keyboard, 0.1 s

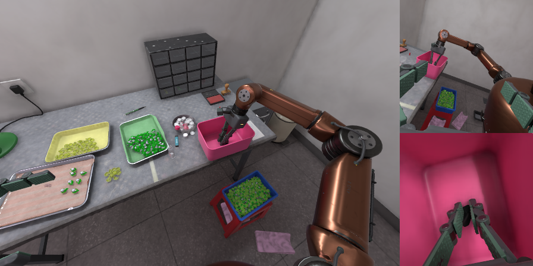R 112 592 445, -28 95 -12, -39 0 92, 15. L -289 294 67, 91 7 40, 41 -13 -90, 138. Camera 1369, 0 77 64, 100 0 0

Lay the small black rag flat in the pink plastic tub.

R> z9
